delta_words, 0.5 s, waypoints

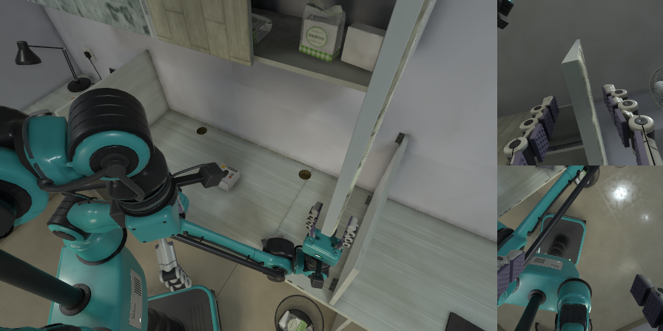R -137 434 183, 0 100 0, 23 0 -97, 116. L 135 504 259, 1 -100 1, 87 0 -50, 55. Camera 1990, -5 78 62, 100 6 0

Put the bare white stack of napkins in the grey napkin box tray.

R away 1 tipaway 0 L left 20 down 40 away 70 tipnear 13 ccw 2 tipleft 11
